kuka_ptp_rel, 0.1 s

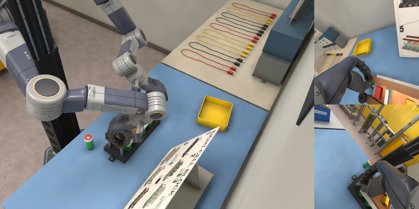R joints 10 74 -99 50 96 -107 -158, 460 -123 114, 0 0 -100, -93 -36 0, 17, tips 14 30 124, 24 61 126, 6 63 126, -10 42 56, -22 41 51. L joints 20 32 -73 95 -7 -107 90, 461 97 114, 0 -1 -100, -74 -67 0, 17, tips 16 -30 124, 24 -61 126, 7 -64 125, -10 -42 56, -22 -42 51. Torso joints 722. Base. Camera 829 -519 889, -34 59 -73, 83 55 5

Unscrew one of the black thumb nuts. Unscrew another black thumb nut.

R: PTP_REL {A1 -0.03, A2 0.02, A3 -0.07, A4 0.15, A5 -0.21, A6 -0.01, A7 -0.32}
R: GRIP(1.9)
L: PTP_REL {A1 -0.42, A2 0.15, A3 0.29, A4 -0.32, A5 0.09, A6 -0.32, A7 0.49}
L: GRIP(2.4)
